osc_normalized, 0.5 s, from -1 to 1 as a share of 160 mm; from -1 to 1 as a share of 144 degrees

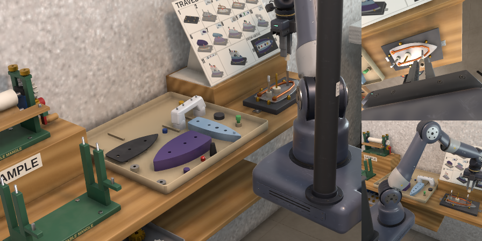R 437 -335 149, -1 1 -100, 8 -100 -1, 17. Base. Camera -758 1189 850, 68 -59 -44, -68 -73 -8

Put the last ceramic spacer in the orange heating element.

[-0.002, -0.004, -0.051, 0.000, 0.000, 0.000, 0.79, 0.000, 0.000, 0.000]
